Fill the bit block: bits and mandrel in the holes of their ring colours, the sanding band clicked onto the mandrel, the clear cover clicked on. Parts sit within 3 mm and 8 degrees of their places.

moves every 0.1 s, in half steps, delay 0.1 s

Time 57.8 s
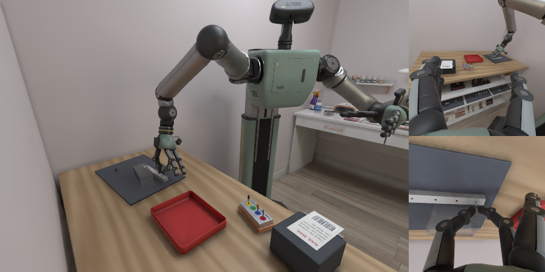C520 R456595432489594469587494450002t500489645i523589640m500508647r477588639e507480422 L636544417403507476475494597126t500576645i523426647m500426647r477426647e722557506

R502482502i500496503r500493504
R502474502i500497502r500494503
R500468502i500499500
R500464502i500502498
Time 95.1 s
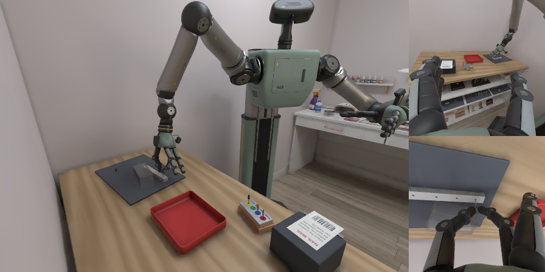C520 R455593432489594469587494451002t500489645i523588641m500509647r477586641e495461438 L636544417403507476475494597126t500576645i523426647m500426647r477426647e722557506

R502466502
R500468502
R500472502
R500482502
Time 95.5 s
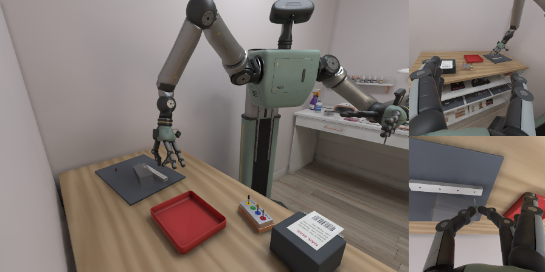C520 R455586433489594469587494451002t500489645i523589640m500509647r477582644e499456439 L636544417403507476475494597126t500576645i523426647m500426647r477426647e722557506

R500492502
hold
R500498502
hold
R504490500
R508476497498498500500
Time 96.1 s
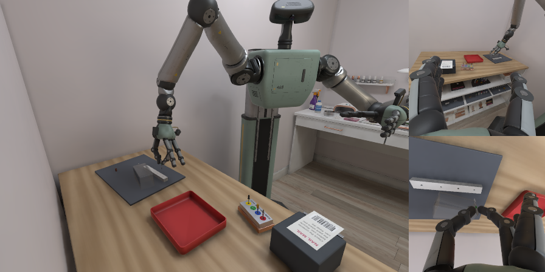C520 R455584432489594469587494451002t500489645i523589640m500509647r477581644e500454439 L636544417403507476475494597126t500576645i523426647m500426647r477426647e722557506

R521470488498492500500
R544472474500486498500
R565476460502482498500
R580480449500478498500
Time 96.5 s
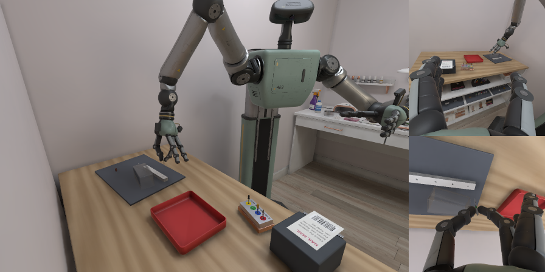C520 R460579429491594468589493455002t500489645i523589640m500509647r477581644e506450439 L636544417403507476475494597126t500576645i523426647m500426647r477426647e722557506

R587482444500476498500
R589482442500474498500
R589484442500474496500e564482492
R589488444500476496500e560486497
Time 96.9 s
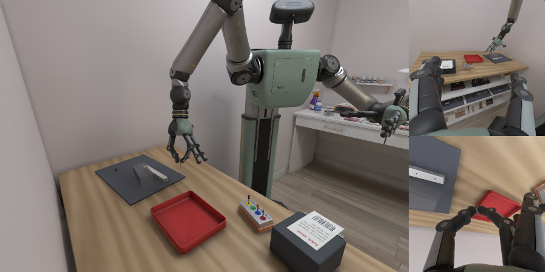C520 R478575417498595467596493472002t500489645i523589640m500509647r477581644e521446435 L636544417403507476475494597126t500576645i523426647m500426647r477426647e722557506

R589490442498476496500
R587492442498474498500
R587492442500474498500
R589494442500476496500
